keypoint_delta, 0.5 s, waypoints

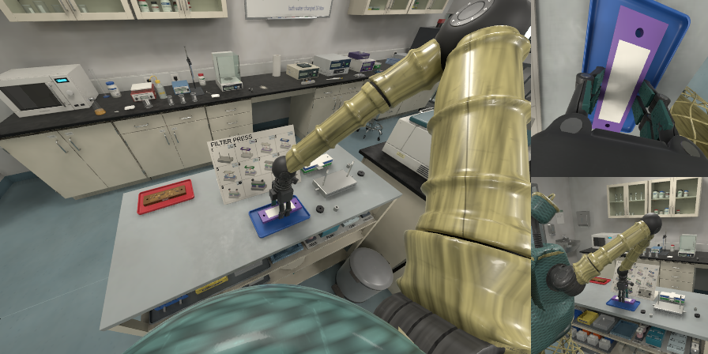R 65 632 457, 0 100 0, 41 0 -91, 55. Base. Head -14 44. Camera 687, 0 70 72, 100 0 0

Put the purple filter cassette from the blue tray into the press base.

R577416538504500490496500508 B500500500
